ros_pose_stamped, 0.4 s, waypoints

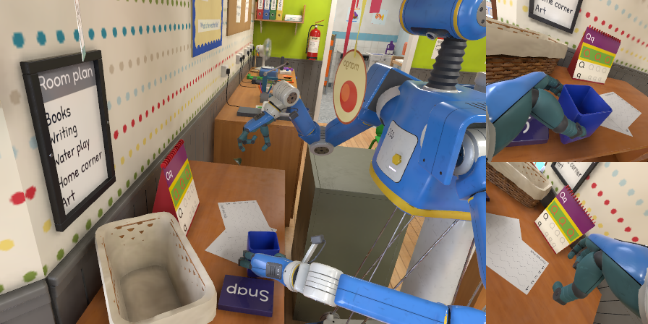R 502 -223 215, 0 0 -100, 97 25 0, 39, tips 15 10 116, 15 84 117, 6 43 74. L 478 153 65, 2 -87 -50, -100 -2 -1, 76, tips 15 0 125, 21 -91 126, 4 -90 126. Base. Camera 565 832 642, -2 -91 -41, -100 0 6
right_pose: {position: {x: 0.5020, y: -0.2227, z: 0.2151}, orientation: {x: -0.611, y: -0.792, z: 0.000, w: 0.000}}
right_gripper: {position: 0.0388}
right_thumb: {thumb_x: 0.0154, thumb_y: 0.0098, thumb_z: 0.1159}
right_index: {index_x: 0.0154, index_y: 0.0840, index_z: 0.1167}
right_middle: {middle_x: 0.0064, middle_y: 0.0432, middle_z: 0.0743}
left_pose: {position: {x: 0.4776, y: 0.1525, z: 0.0649}, orientation: {x: 0.617, y: -0.607, z: 0.360, w: 0.348}}
left_gripper: {position: 0.0755}
left_thumb: {thumb_x: 0.0149, thumb_y: 0.0000, thumb_z: 0.1247}
left_index: {index_x: 0.0209, index_y: -0.0912, index_z: 0.1265}
left_middle: {middle_x: 0.0040, middle_y: -0.0899, middle_z: 0.1264}
base: {forward: 0.0000, left: 0.0000, turn_left: 0.000}

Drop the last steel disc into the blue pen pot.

right_pose: {position: {x: 0.5023, y: -0.2228, z: 0.2151}, orientation: {x: -0.611, y: -0.792, z: -0.001, w: 0.001}}
right_thumb: {thumb_x: 0.0153, thumb_y: 0.0097, thumb_z: 0.1159}
right_index: {index_x: 0.0154, index_y: 0.0839, index_z: 0.1167}
right_middle: {middle_x: 0.0057, middle_y: 0.0432, middle_z: 0.0744}
left_pose: {position: {x: 0.4778, y: 0.1521, z: 0.0641}, orientation: {x: 0.618, y: -0.607, z: 0.358, w: 0.349}}
left_gripper: {position: 0.0855}
left_thumb: {thumb_x: 0.0150, thumb_y: 0.0062, thumb_z: 0.1244}
left_index: {index_x: 0.0210, index_y: -0.0956, index_z: 0.1264}
left_middle: {middle_x: 0.0041, middle_y: -0.0959, middle_z: 0.1264}
base: {forward: 0.0000, left: 0.0000, turn_left: 0.001}
